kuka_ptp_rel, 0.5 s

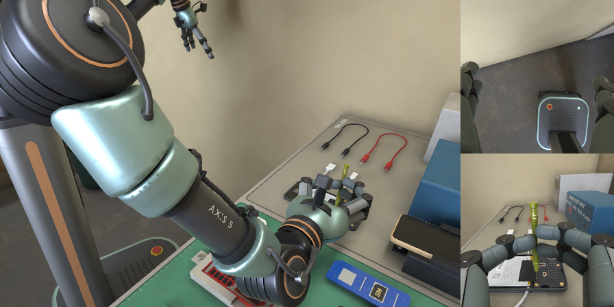R joints -38 43 67 11 63 117, 326 -489 81, 95 31 -1, 31 -95 2, 0, tips 0 -10 130, 12 6 131, -12 6 131. L joints -4 2 129 1 -103 91, 440 241 161, 37 0 -93, 0 -100 0, 126, tips 0 75 145, 12 -74 147, -12 -74 147. Torso joints 794. Base. Camera -75 -741 398, 47 72 -51, 84 -55 0

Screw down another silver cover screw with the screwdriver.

R: PTP_REL {A1 0.89, A2 -0.65, A3 -1.13, A4 -1.03, A5 0.41, A6 0.44}
L: PTP_REL {A1 0.02, A2 -0.12, A3 -0.04, A4 -0.12, A5 0.00, A6 -0.08}
